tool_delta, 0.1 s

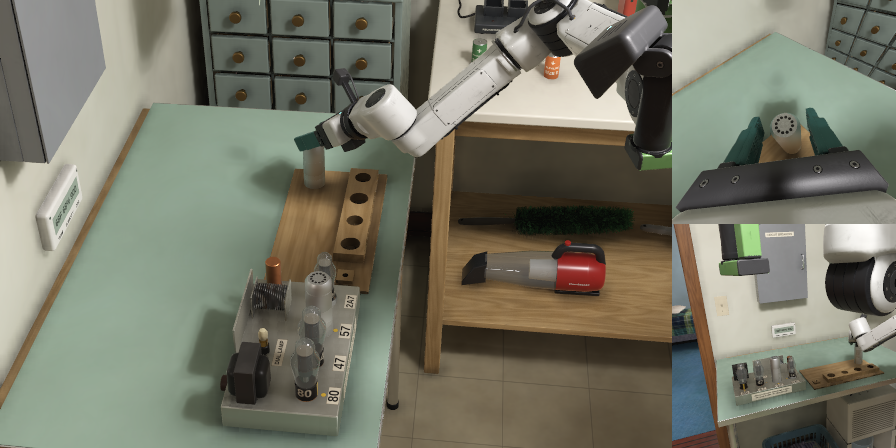R -56 1148 1758, -61 58 55, 67 0 74, 60. Base. Camera 1270, -1 61 79, 100 1 0

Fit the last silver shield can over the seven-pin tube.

R482499532500500500500 B500500500
